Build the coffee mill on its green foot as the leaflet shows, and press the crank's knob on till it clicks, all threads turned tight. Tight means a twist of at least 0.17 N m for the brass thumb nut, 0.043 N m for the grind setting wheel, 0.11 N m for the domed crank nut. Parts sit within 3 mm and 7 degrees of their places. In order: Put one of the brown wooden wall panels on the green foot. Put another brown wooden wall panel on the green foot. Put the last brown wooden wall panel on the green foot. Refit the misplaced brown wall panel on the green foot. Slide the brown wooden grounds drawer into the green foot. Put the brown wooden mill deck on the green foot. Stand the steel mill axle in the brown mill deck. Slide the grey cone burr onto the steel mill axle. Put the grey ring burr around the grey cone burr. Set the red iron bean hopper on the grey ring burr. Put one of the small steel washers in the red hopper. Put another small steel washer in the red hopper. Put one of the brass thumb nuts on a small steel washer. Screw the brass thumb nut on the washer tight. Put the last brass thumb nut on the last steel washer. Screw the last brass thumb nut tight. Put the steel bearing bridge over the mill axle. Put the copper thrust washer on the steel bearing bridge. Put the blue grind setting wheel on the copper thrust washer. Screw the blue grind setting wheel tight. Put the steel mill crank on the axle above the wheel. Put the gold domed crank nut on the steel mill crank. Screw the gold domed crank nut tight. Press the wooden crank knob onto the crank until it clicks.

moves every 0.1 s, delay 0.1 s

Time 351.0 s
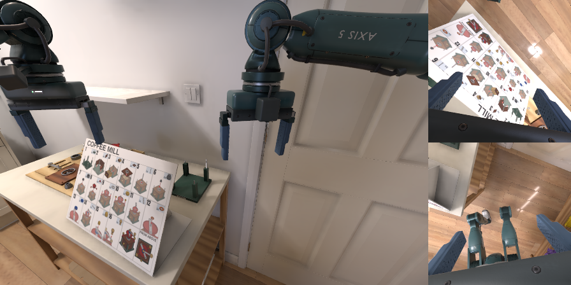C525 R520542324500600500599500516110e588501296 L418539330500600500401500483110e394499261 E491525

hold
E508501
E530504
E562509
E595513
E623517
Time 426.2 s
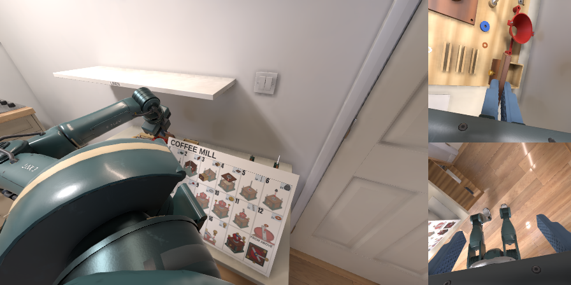C535 R595539249500600500554500416110e597498175 L446585393496584555537450579006e401555307 E557534

L544469481506506483500
L546471481504506484500
L548474480502506486500
L548477480500505487500e509503519
L548479479498505489500e511500525
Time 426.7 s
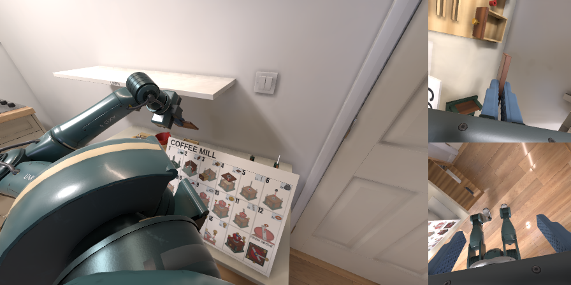C535 R595538249500600500554500416110e597498175 L470568383525575562527433569006e402559308 E557534

L549481479497505491500e515493531
L550484481495504493500
L551486486494503495500
L552490492493503499500
L553492496491502503500
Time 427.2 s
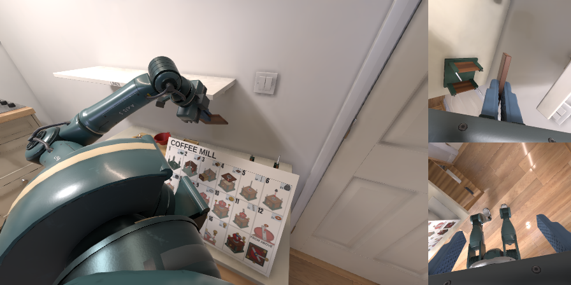C535 R595539249500600501554500416110e597498175 L497559373540573555522434572006e411554326 E557534

L553496500489501507500
L552499502488500510500
L551504503487500514500
L549508504486499517500e574475530
L547512507486499520500e574474520
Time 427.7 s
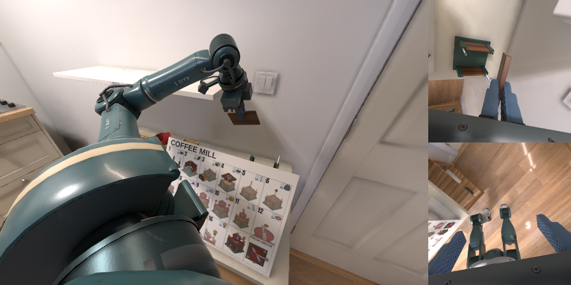C535 R595539249500600500554500416110e597498175 L525557374529588537531455584006e441540351 E557534

L545515511486499521500e577480512
L541520515487499519500e574489505
L537527519488499516500e566495498
L530533522491500511500
L524539522494500506500
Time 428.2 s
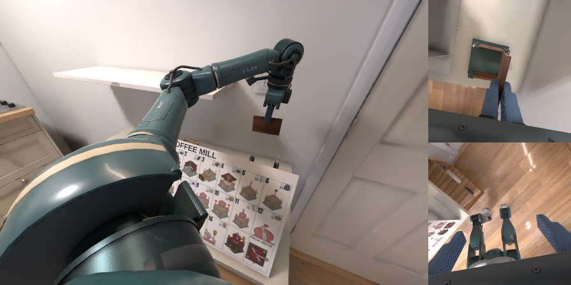C535 R595539249500600501554500416110e597498175 L548567380494599512539492592006e480531356 E557534

L517545520497500502500
L510547515498500501500
L504540509
L502530504
L500516502
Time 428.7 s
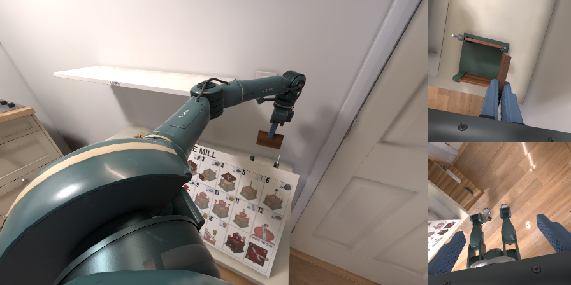C535 R595538249500600500554500416110e597498174 L556588388487599504539501592006e495538354 E557534

hold
hold
hold
L500508500500500499500
L500517500
